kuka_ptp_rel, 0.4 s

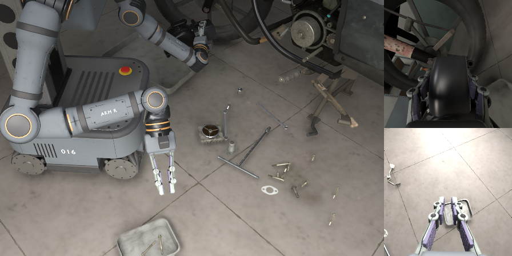R joints -23 37 125 -6 -97 -90, 351 -439 311, 17 -62 -77, -97 -26 0, 15. L joints 14 3 38 -91 -83 52, 430 469 202, 10 99 -3, 23 -5 -97, 69. Torso joints 189. Camera 441 -1080 1190, -3 70 -72, 100 5 1

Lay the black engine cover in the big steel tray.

L: PTP_REL {A1 -2.72, A2 3.06, A3 3.55, A4 8.69, A5 -8.75, A6 1.68}
L: GRIP(59.2)
